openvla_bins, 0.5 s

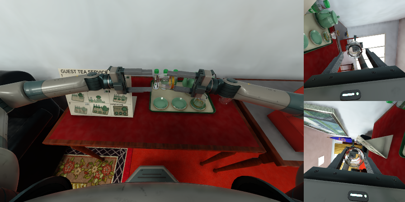R 79 -96 478, -98 -16 13, 0 64 77, 69. L -10 -92 475, 100 -1 0, 0 -64 -77, 90. Base. Head 0 50. Camera 591, 0 -64 -77

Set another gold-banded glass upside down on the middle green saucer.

129 128 128 128 128 128 118 145 128 128 128 128 128 180 128 128 128 128 128
